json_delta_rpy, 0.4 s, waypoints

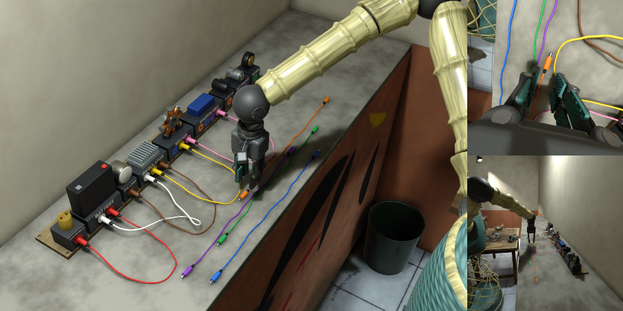R 634 -290 1073, 0 0 -100, 98 -17 0, 30. Base. Camera 286 649 2053, 28 -68 -67, -92 -39 0

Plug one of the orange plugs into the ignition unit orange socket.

{"arm": {"position": {"x": -1.5, "y": 4.4, "z": -9.4}, "rotation": {"roll": -0.1, "pitch": -0.1, "yaw": -0.6}, "grip": 0.19}, "base": {"forward": 0.4, "left": 0.0, "turn_left": 0.0}}
